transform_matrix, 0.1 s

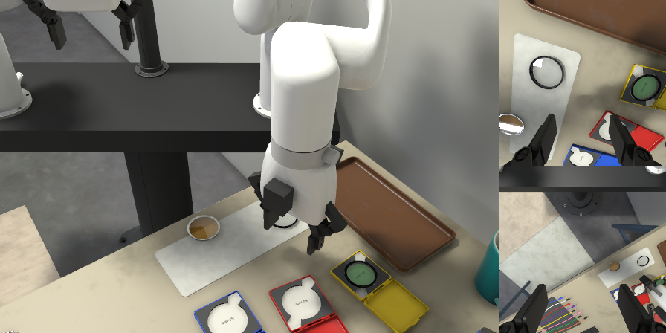R 390 33 287, 0 0 -100, 0 100 0, 89. L 559 323 66, 0 0 -100, 62 79 0, 70. Camera 1047 259 626, -74 0 -67, 0 100 0
right matrix: -1.000 0.001 0.000 0.390 0.001 1.000 0.000 0.033 0.000 0.000 -1.000 0.287; gripper: 0.089
left matrix: -0.786 0.618 0.004 0.559 0.619 0.786 0.001 0.323 -0.002 0.004 -1.000 0.066; gripper: 0.070

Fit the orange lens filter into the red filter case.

left matrix: -0.728 0.686 -0.001 0.539 0.686 0.728 0.001 0.269 0.002 0.000 -1.000 0.066
